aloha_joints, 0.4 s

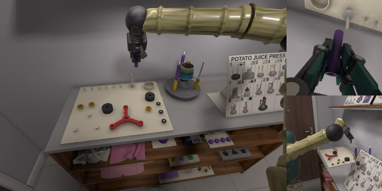R joints 117 32 81 109 -100 -77 75, 774 1 233, 57 5 -82, -8 100 1, 18. Torso joints 509. Base. Head -3 41. Camera 134 -5 526, 75 -4 -66, -5 -100 0
[2.048, 0.555, 1.411, 1.897, -1.743, -1.339, 1.302, 0.16, 0.509, 0.000, 0.000, 0.000, -0.049, 0.719]

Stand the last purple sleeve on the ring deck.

[2.090, 0.722, 1.418, 1.946, -1.694, -1.354, 1.176, 0.07, 0.510, 0.000, 0.000, 0.000, -0.049, 0.718]
